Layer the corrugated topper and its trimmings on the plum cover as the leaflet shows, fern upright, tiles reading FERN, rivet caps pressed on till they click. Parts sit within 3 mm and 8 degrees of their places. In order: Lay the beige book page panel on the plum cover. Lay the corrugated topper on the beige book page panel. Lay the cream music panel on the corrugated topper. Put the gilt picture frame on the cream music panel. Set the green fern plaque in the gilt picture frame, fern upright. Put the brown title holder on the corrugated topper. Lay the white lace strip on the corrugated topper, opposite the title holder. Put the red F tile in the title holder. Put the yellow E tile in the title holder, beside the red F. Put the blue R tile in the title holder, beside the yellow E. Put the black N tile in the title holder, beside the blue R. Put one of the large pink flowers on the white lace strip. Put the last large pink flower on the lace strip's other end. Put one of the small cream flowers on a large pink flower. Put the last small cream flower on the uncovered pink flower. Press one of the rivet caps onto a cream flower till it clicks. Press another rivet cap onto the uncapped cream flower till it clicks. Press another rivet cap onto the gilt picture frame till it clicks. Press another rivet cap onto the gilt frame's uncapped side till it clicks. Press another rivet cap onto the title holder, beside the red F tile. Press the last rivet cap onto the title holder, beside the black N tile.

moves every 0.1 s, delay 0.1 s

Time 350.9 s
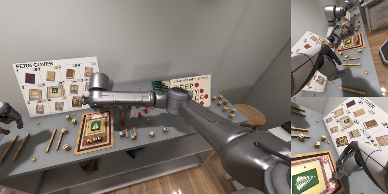C541 R429619366501600502419500559009t517533622i519569624m507547579r489544570e537583340 L372595313500600500428500431010t515469634i517431636m507453580r489456571e350520214 E487541

R548499547500524501500e525500503
R549499548500526500500
R549499548500527500500
R549500547500528500500
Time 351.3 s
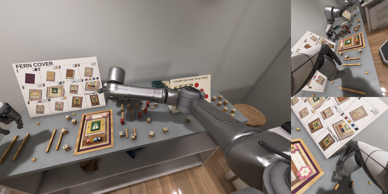C541 R449619386501600501443500582009t517532622i518570624m507546580r489543571e549583342 L372595313500600500428500431010t515469634i517431636m507453580r489456571e350520214 E487541

R550499547501527500500
R549499547501526500500
R549499548501524500500e506492503
R547500547501521500500
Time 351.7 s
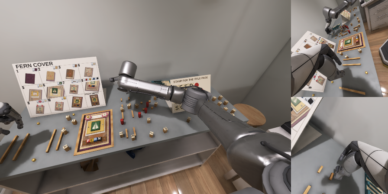C541 R469619406500600500478500598009t517532622i518570624m507546580r489543571e554584342 L372595313500600500428500431010t515469634i517431636m507453580r489456571e350520214 E487541

R542500542501515500500
R535502534501509500500
R524505521
R513508511
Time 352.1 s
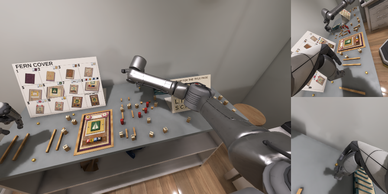C541 R486620424500600500501500600009t517532622i518570624m507547580r489543571e557580343 L372595313500600500428500431010t515469634i517431636m507453580r489456571e350520213 E487541

R506507504
R502503501
hold
hold
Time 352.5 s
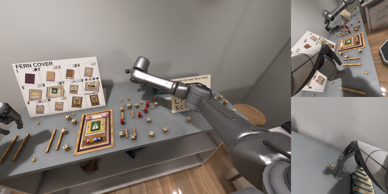C541 R490623427500600500501500600009t517532622i518570624m507547580r489543571e557581343 L372595313500600500428500431010t515469634i517431636m507453580r489456571e350520213 E487541

hold
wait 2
R497509499
R494518499
R494519498
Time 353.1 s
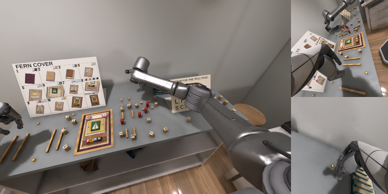C541 R488625427500600501501499600009t517532622i518570624m507547580r489543571e555583342 L372595313500600500428500431010t515469634i517431636m507453580r489456571e350520214 E487541

R498513499
R500507499
R501503499
hold
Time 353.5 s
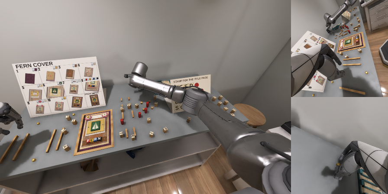C541 R487630427500600501501499600009t517532622i518570624m507547580r489543571e554585342 L372595313500600500428500431010t515469634i517431636m507453580r489456571e350520213 E487541

hold
Rt500502500i500498500
Rt501505500i501494500
R502499499
Rt501505500i501494500
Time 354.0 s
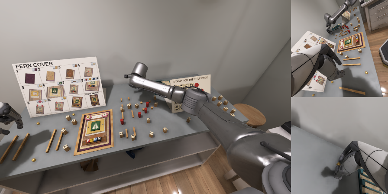C541 R487631427500600501501499600006t517534622i518568624m507546580r489543571e554585342 L372595313500600500428500431010t515469634i517431636m507453580r489456571e350520214 E487541

Rt501505500i501494500
Rt501505500i501494500
Rt501505500i501494499
Rt500502499i500497498
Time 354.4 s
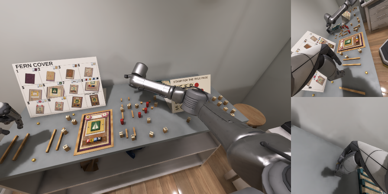C541 R487631427500600501501499600000t518539623i519561625m507547580r489543571e554585342 L372595313500600500428500431010t515469634i517431636m507453580r489456571e350520214 E487541

Rt500505497i500495496m500500497r500500497
hold
Rt501507498i501494498m500500496r500500497
Rt501507498m500500497r500500497
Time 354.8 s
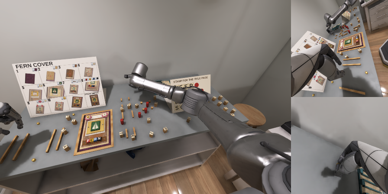C541 R487631427500600501501499600000t518539622i519560624m507547578r489543569e554585342 L372595313500600500428500431010t515469634i517431636m507453580r489456571e350520214 E487541

Rt501507498m500500497r500500497
R501497499i501494497m500500497r500500497
R501495499
R501493499m500500497r500501498
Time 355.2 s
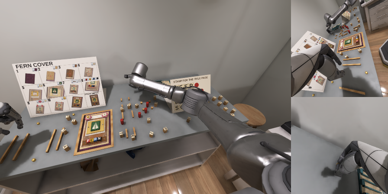C541 R487630427500600501501499600000t518539623i519560625m507547574r489543565e554585342 L372595313500600500428500431010t515469634i517431636m507453580r489456571e350520214 E487541

R501491499e498493503
R501488499
R501487499t501507498m500501498r500501499
R501492499
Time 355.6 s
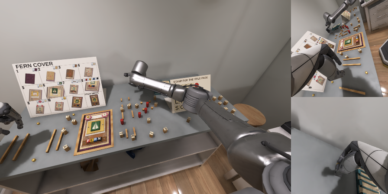C541 R487627427500600501501499600000t518539623i519560625m507547571r489544563e555583342 L372595313500600500428500431010t515469634i517431636m507453580r489456571e350520214 E487541

hold
hold
hold
R497490493t501510496i502491496r500501499
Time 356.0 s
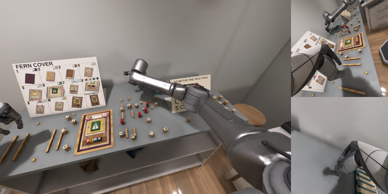C541 R487625427500600501501499600000t518539623i519560625m507548570r489545563e555582343 L372595313500600500428500431010t515469634i517431636m507453580r489456571e350520214 E487541

R491483485500499499500t501512495i502489494m500501499
R480484471500493499500t501512495r500501498
R471492458500485500500t501512495
R466498449500478500500t501512495m500500499e509508497
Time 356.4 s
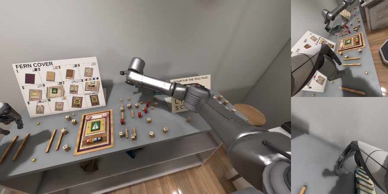C541 R481620419501600501495499600000t518540623i519560625m507549569r489546561e556582343 L372595313500600500428500431010t515469634i517431636m507453580r489456571e350520214 E487541

R465499447499473500500t501512495e508505498
R463500446499470500500t501512495e505504498
R462500446499468501500t501512495
R462500445499467501500t501512495
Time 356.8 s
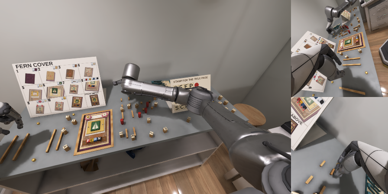C541 R464620394500600502452498588000t518540623i519560625m507549568r489546560e559585342 L372595313500600500428500431010t515469634i517431636m507453580r489456571e350520214 E487541

R463500445499468500500t501512495
R464499446499471500500t501512495
R464499447499474501500t501512495
R468500453499481501500t501512495e482500500
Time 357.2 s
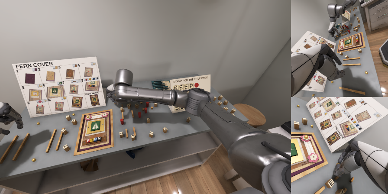C541 R450620375500600502423499564000t518540623i519560625m507549568r489546560e557585341 L372595313500600500428500431010t515469634i517431636m507453580r489456571e350520214 E487541

R474502461499488501500t501512495e482501500
R483504474499494501500t501512495
R491507485t501509496i502492496
R496505493t500507497i501494497
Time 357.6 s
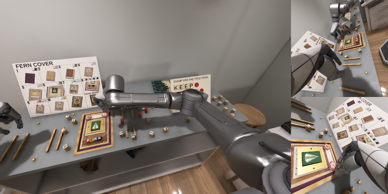C541 R441621361499600501414498551000t518540623i519560625m507549568r489546560e551586341 L372595313500600500428500431010t515469634i517431636m507453580r489456571e350520214 E487541

R499503497t500507497m500500501r500500501
Rt500507497m500500502
Rt500507497r500499502
hold
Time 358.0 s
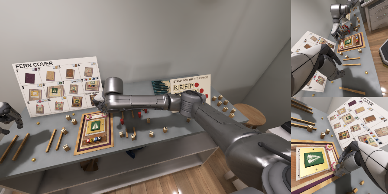C541 R440623360499600501414498551000t518540623i519560625m507548569r489546561e550587341 L372595313500600500428500431010t515469634i517431636m507453580r489456571e350520214 E487541

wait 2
R501501499500500499500
R501504499
R501504499
R501503499t500507497m500499501
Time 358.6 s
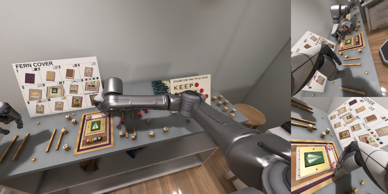C541 R440624360500600501414499551000t518540623i519561625m507549570r489545562e550587341 L372595313500600500428500431010t515469634i517431636m507453580r489456571e350520214 E487541

R501503499t500507497
R501503499t500507497
R501503499t500507497
R501503499t500507497
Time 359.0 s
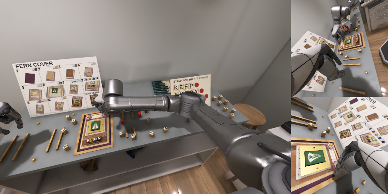C541 R440625360500600501414499551000t518540623i519561625m507547570r489545563e550588340 L372595313500600500428500431010t515469634i517431636m507453580r489456571e350520214 E487541

R501504499t500507497
R501506499t500508497i501492497m500501499r500501499
Rt500509497i502491496m500501498
R501504499500500499500t500511497i502491496r500501498
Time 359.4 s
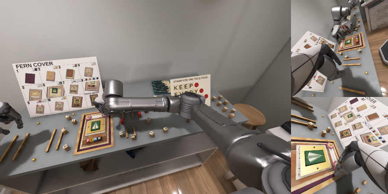C541 R440626360499600501414499551000t518539622i519560624m507548570r489546562e549589340 L372595313500600500428500431010t515469634i517431636m507453580r489456571e350520214 E487541

R501502499t500512497i502490496
R501500499t501512496i502489495
R501500499t501512496m500500499
R501500499t500512495
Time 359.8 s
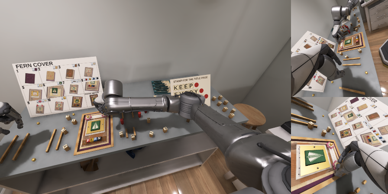C541 R440626360500600501414500552000t518540623i520560625m507548569r489547560e549589340 L372595313500600500428500431010t515469634i517431636m507453580r489456571e350520214 E487541

Rt500512495
Rt500512495
Rt500512495 E502500
Rt501512495 E519500
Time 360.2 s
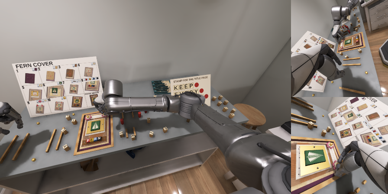C541 R440626360500600501414500552000t518540623i520560625m507548568r489547560e549589340 L372595313500600500428500431010t515469634i517431636m507453580r489456571e350520214 E487541

Rt501512495 E548500
Rt501512495 E583500
Rt501512495 E609500
Rt501512495 E618500
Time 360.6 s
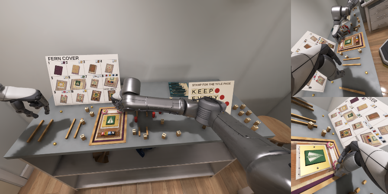C541 R469626370501600501427500568000t518540623i520560625m507548568r489547560e571589327 L392595338500600500415500448010t515469634i517431636m507453580r489456571e350520246 E499541

Rt501512495 E607500
Rt501512495 E578500
Rt501512495
Rt501512495
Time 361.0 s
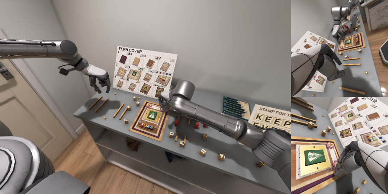C541 R529626370501600501462500592000t518540623i520560625m507548568r489547560e605589289 L446595373500600500401500487010t515469634i517431636m507453580r489456571e370520306 E523541

Rt501512495
Rt501512495
Rt501512495
Rt501512495
Rt501512495
Rt501512495 Lt500501501i499498500
Lt498509502i498487502
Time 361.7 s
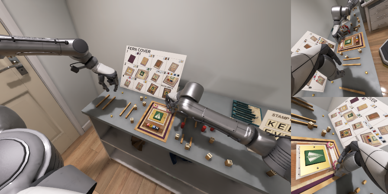C541 R535626369501600501466500594000t518540623i520560625m507548568r489547560e607589285 L452595375500600500400500491010t515469634i517430636m507453580r489456571e373520311 E526541

Lt496524502i499472501
Lt495534499i500467499
Lt495531497i501472497
hold
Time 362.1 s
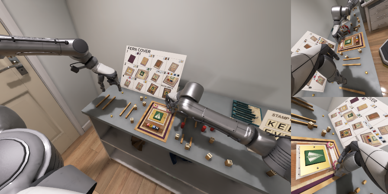C541 R535626369501600501466500594000t518540623i520560625m507548568r489547560e607589285 L452595375500600500400500491055t511497636i516398637m507453580r489456571e373520311 E526541

hold
hold
Li500499500
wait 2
R500499499t501510496i501490495
Rt500504498i500496498 L501500500t501497501i500502501
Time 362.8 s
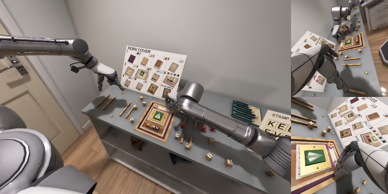C541 R535626369501600501466500594000t518540623i520560625m507548568r489547560e607589285 L452595375500600500400500491073t509510633i516388634m507453580r489456571e373520311 E526541

R500498499t500499500i500501500 L502504507t501493501i500505501
R500497498 L503510517500501500500t502490501i500508501
R500496499t500499500 L504517529500504500500t502490500i500509500e521503531
R501494499t500498500i500502500m500500501r500499501 L505522537500507500500t502491500i500510500
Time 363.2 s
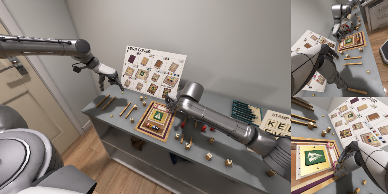C541 R534626369501600501465500594000t518539622i520561625m507548568r489547560e607589285 L453597379500600500400500492063t510503634i516394636m507453580r489456571e375520315 E526541

R501491499t499496500i499505500m500499505r500498504 L507525543501509500500t502491498i500510498
R502488498t499493500i499507499m500499506r500499506 L507528546501511500500t502491494i500510494
R507484493t499495500i498506499m499500506r500499506 L507528547501511500500t503490491i500510491
R515482487t500498500m499500506r500499506 L506527545501510500500t503491490i500509490e544529541
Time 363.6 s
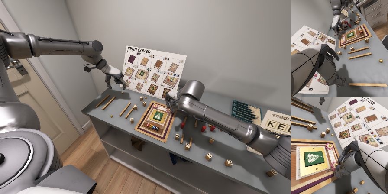C541 R535623368501600501465500594005t517535623i519566624m507547572r489545564e608587285 L455608396501600500400501505043t512490632i516409633m507453580r489456571e388526331 E526541

R529483477500499500500m500500506 L506524537501508500500t502490494i500509494e541527533
R540485467m500499504r500499503 L505521527501505500500t502491497i501509497e534525525
R548487461500498501500m500500502 L503516515t501493499i501510500
R550487460499497501500m500500501 L501511507i501505500
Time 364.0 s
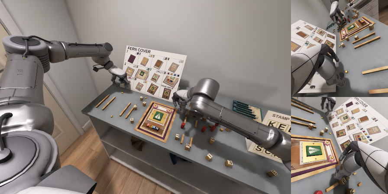C541 R545616360501600501465499594009t517533622i518569624m507547579r489544570e619584277 L457619412502600499401502517024t515478623i517421623m507453580r489456571e403537345 E526541

R551488459499496500500 L500505503t500497500i500505500
R551488459499495500500 L500503500t500496500i500504500
R551489459499495500500 L500501499
R551488460498495500500e533473446 Lt501495500
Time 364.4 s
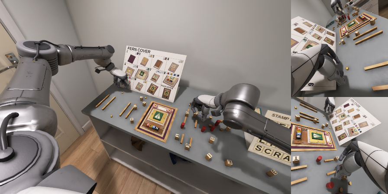C541 R566611344500600502460499592009t517533622i518569624m507547580r489543571e636580257 L457623415501600499401501517015t516473622i518429624m507453580r489456571e406540347 E526541

R552488459498496500500 Lt500498499i500503499
R552488459499496500500 Lt500495499i501506498m500500498r500500498
R552489459499495501500 Lt500501500i500501500m500500501r500500501
R552488460499495501500 Lt500499501i500498501m500500501r500500501
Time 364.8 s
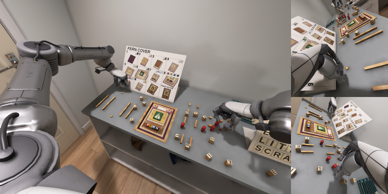C541 R587607328501600501454499589009t517533622i518569624m507547580r489543571e649569233 L457623415501600500401501517009t517468621i518433623m507453579r489456570e406540347 E526541

R552488460499495500500
R552488459499495500500
R551488459499496500500
R551488459499497500500
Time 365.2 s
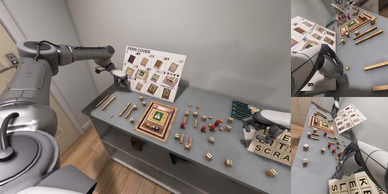C541 R608602312500600501447499585009t517533622i518569624m507547580r489543571e653553208 L457623416501600500401501517009t517468622i518431624m507453580r489456571e406540347 E526541

R551488460499497500500
R550488461499497501500
R544489466
R536491472499499500500
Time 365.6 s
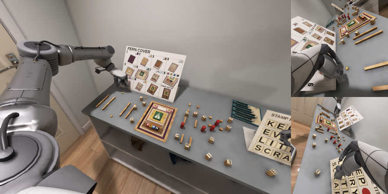C541 R629597296500600501443499582009t517533622i518569624m507547580r489543571e649537189 L457623416501600500401501517009t517467622i518431624m507453580r489456571e406540348 E526541

R526494479
R518496486
R509497492
hold
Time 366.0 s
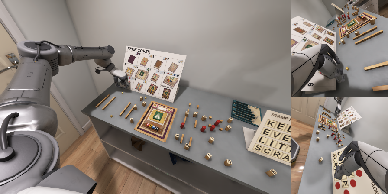C541 R641595287500600501443499582009t517533622i518569624m507547580r489543571e646529183 L457623416501600500401501517009t517467622i518431624m507453580r489456571e406540348 E526541

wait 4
R499500499
hold
hold
hold
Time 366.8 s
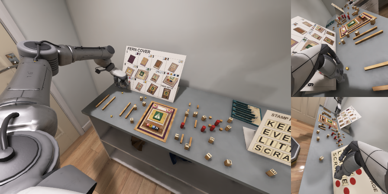C541 R642595286500600500443500582009t517533622i518569624m507547580r489543571e645529182 L457623416501600500401501517009t517467622i518431624m507453580r489456571e406540348 E526541

L498509495
L497518491500501500500
L497519492
R499499499 L498513495
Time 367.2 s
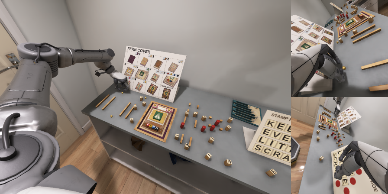C541 R642595286500600500443500582009t517533622i518569624m507547580r489543571e645529182 L456629414501600500402501517009t517467622i518431624m507453580r489456571e405543347 E526541

L500507498
L500503498
hold
L499499499
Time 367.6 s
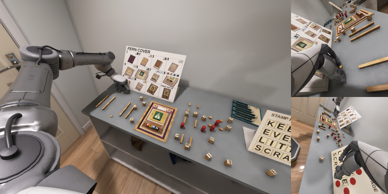C541 R641595286500600500443500582009t517533622i518569624m507547580r489543571e645529182 L456631413501600500402501517009t517467622i518431624m507453580r489456571e405544347 E526541

hold
Lt501496500i500504500
Lt501495500i500505500
Lt501495500i500505500
Lt501495500i501505500
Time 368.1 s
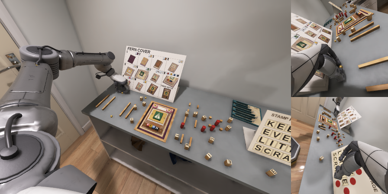C541 R641595286500600500443500582009t517533622i518569624m507547580r489543571e645529182 L456631413501600500402501517003t517464622i518434624m507453580r489456571e405544347 E526541

Lt501495500i501505500
Lt501495500i501505500
Lt500499500i500501500
Lt500497498i500503498m500500499r500500499
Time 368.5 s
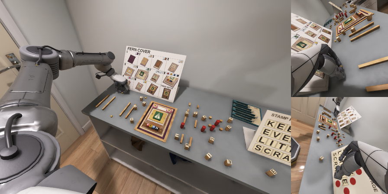C541 R641595286500600500443500582009t517533622i518569624m507547580r489543571e645529182 L456631413501600500402501517000t518460623i519438625m507453580r489456571e405544347 E526541

Lt501495498i501505497m500500496r500500497
hold
Lt501494498i501505498m500500496r500500497
Lm500500497r500500497
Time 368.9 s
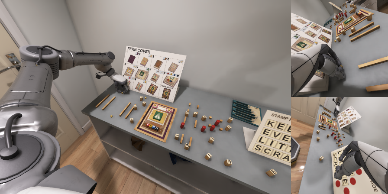C541 R641595286500600500443500582009t517533622i518569624m507547580r489543571e645529182 L456631413501600500402501517000t518459623i520439624m507453576r489456569e405544347 E526541

Lm500500497r500500497
L500497499m500500497r500500497
L500494499
L499492499m500499497r500499497
